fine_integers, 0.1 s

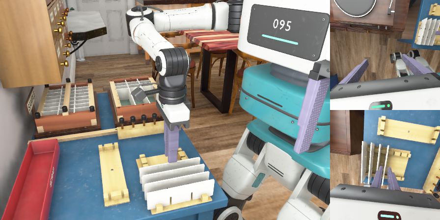R 386 -83 826, 0 0 -100, -22 -97 0, 18. L 330 290 1029, 0 0 -100, 0 -100 0, 128. Base. Camera 676 406 1263, -43 -77 -47, -87 49 0
38561,-8285,82572,31208,-3554,12,1816,33020,28987,102920,31415,0,1,12800,0,0,0

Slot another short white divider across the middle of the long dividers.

38597,-8337,80536,31196,-3558,10,1816,33021,28985,102916,31416,2,-2,12800,-6,1,-1
